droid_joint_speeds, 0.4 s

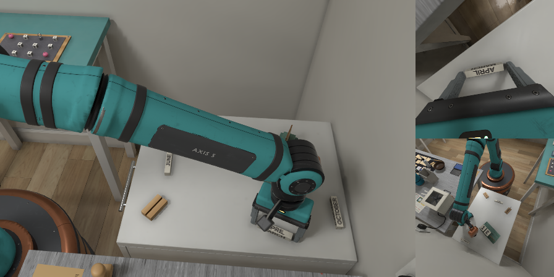R joints 14 25 93 -4 64 -62, 828 -200 719, -5 -5 -100, -77 64 0, 94. Camera 587 -503 1475, 16 61 -77, 97 -25 0

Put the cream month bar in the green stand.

[-0.20, 0.17, -0.19, -0.62, 0.51, 0.37, 0.15]
